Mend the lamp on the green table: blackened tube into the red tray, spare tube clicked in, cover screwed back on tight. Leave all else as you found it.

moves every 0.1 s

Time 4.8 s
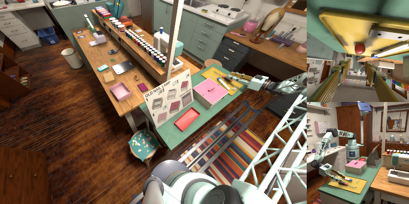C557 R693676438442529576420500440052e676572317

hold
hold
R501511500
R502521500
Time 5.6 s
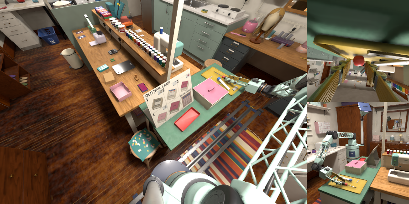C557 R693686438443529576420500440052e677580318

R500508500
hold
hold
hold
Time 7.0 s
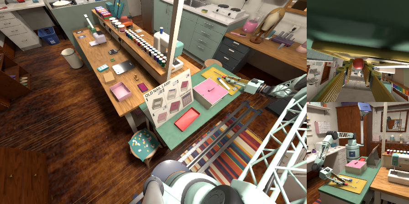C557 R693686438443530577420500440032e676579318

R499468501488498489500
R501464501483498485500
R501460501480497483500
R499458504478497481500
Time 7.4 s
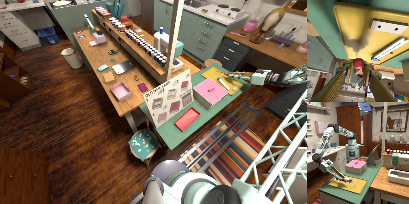C557 R693672439449553568421503439032e669554319

R496456507476497480500
R494454508476498480500
R494453508478499481500
R496449504482500487500
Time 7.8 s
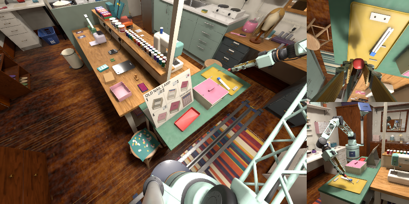C557 R691654441465582545424503435032e651532324

R498444499485502494500
R499441494487505498500
R496443492487506500500
R489446488486509500500
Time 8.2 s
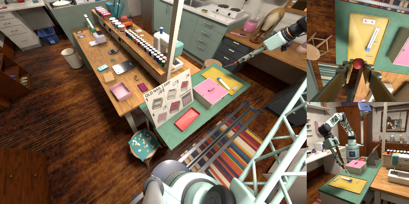C557 R690631439473591531420496440032e643522324

R482450482483512500500
R474459474482515499500
R467468468481517499500
R460480464482518498500
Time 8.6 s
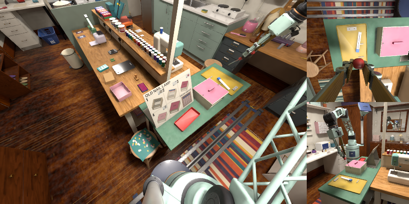C557 R680613430479597515409486461032e631508322

R457487462482517497500
R455493461483516496500
R456495462483516496500
R455497463483516495500
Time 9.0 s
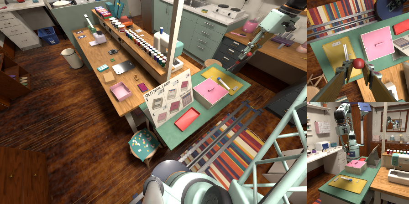C557 R662610414486599499402486488032e616492317

R456501466483516494500
R464512477485514493500
R475523490487512494500
R485526498490509496500
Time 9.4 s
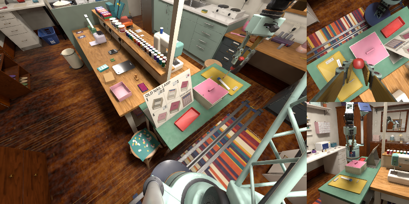C557 R648614404494598483401496510032e605488319

R490520500493507498500
R494510500497504498500
R497505500499502499500
hold
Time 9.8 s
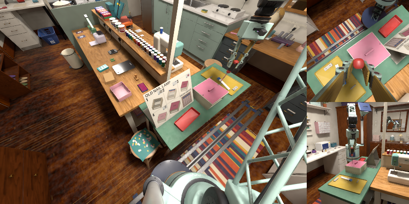C557 R645619404496597477401500517032e604492324

hold
hold
R500512501
R500523502
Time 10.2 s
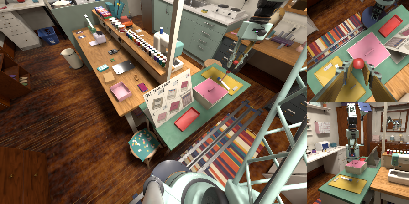C557 R645621404496597477402500517032e604493324

R500523502
R500512500
R500505499
R500505500
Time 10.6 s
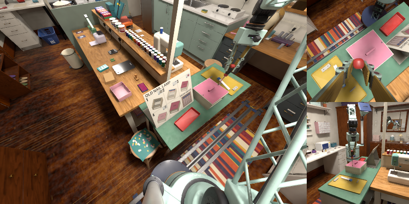C557 R645628404496597477402500517032e605495326

R500504500
hold
R500504500
hold
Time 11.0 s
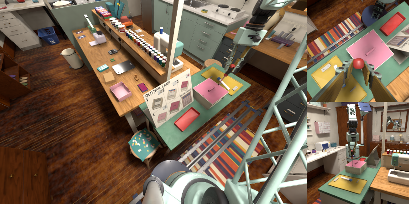C557 R645628404496597477402500517032e605496326

R500504500501500500500
R500504500504500499500
R499504499507500499500
R499504498510500499500
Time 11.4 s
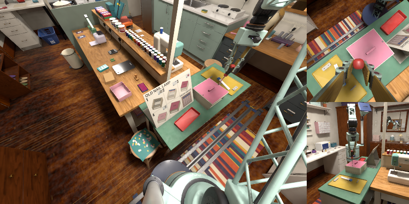C557 R645628404497598480402500517032e604493324

R499504498511500499500
R499504498511500499500
R499504498510500499500
R499503499509500499500
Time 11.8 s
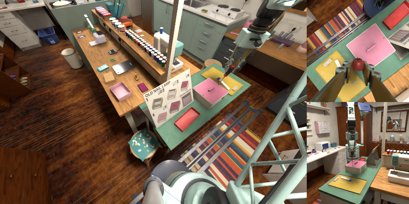C557 R644628403499600493402501517032e602484316

R500503499507500500500
R500503498
R500503496502497501500
R499503497501483501500
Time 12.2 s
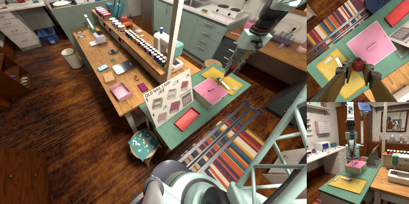C557 R644627402500600500401500516031e601480312

R499504499500468500500
R500503501500459500500
R500503501500457501500
R501503501500457501500
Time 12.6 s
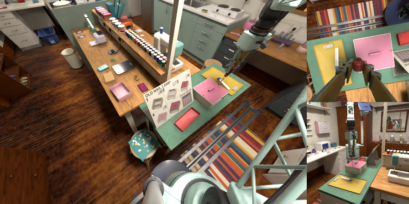C557 R644628402500600500407500464031e601480312

R500503501500458500500
R500502501500458500500
R500502501500458500500
R500502501500458500500
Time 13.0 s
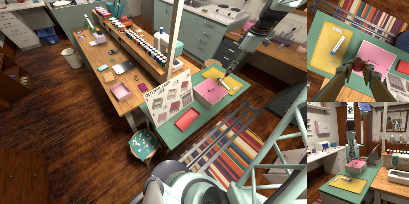C557 R644628402500600500445500416031e601481312

R500502501500458500500
R500502500501457500500
R500502501501457500500
R499502501501458500500
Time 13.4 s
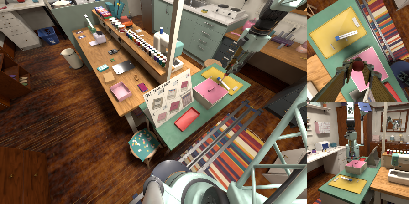C557 R644628402500600500504500400031e601481312

R499502501501458500500
R500502501501458500500
R500502501501457500500
R499502501501457500500
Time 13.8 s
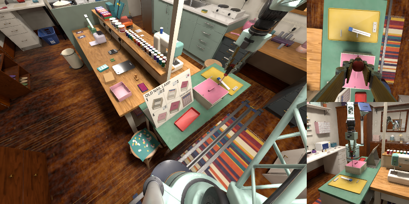C557 R644628402500600499561499421031e601481312

R499502500501458500500
R499502500501458501500
R500502500501458501500
R500502501501458501500
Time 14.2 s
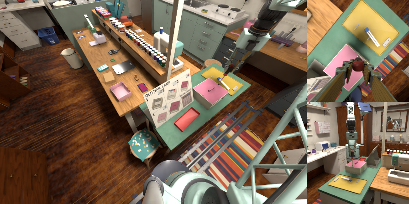C557 R643628402500600499596499470031e601481312

R499502500501458501500
R499502500501458501500
R499502500500457501500
R500502500500457501500
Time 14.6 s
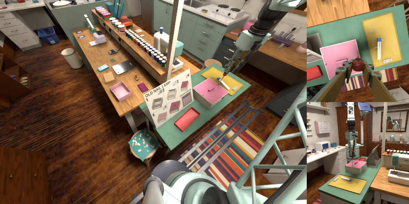C557 R643628402501600500595499531031e600480312

R500502499500458501500
R500502499501458501500
R500502499500458501500
R500502499500458501500
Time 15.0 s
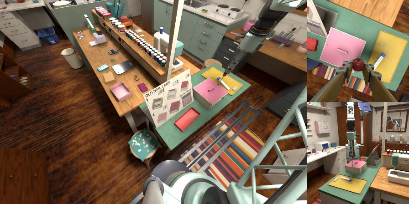C557 R643628402500600500559500580031e601480312

R500502499500458500500
R501502499500457500500
R501502500500458500500
R501502500500458500500
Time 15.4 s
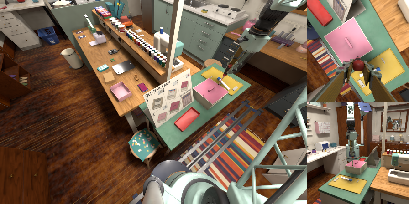C557 R643628401500600500502500600031e601480311

R501502500500458500500
R501502500500457499500
R501502500501457500500
R501502500501458500500
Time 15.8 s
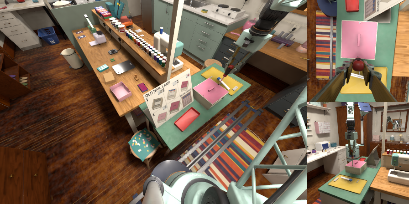C557 R644628401500600500443500582031e601480312

R502502501500467500500
R501502502500483500500
hold
R500502500
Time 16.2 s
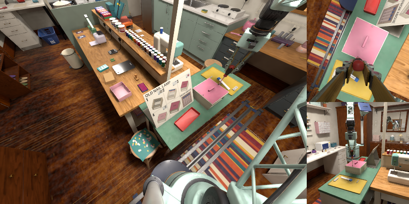C557 R644628401499600499421500562031e601481312

hold
R499500500501504499500
R499497500501511500500
R498494500501521500500
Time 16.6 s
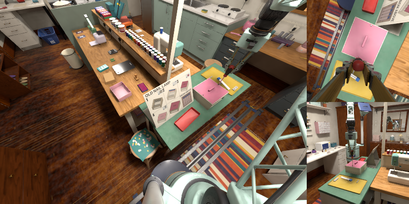C557 R644627401500600499426501567031e601480311

R498492500501531500500
R498492500500538500500
R499494500500541500500
R499497501500541501500
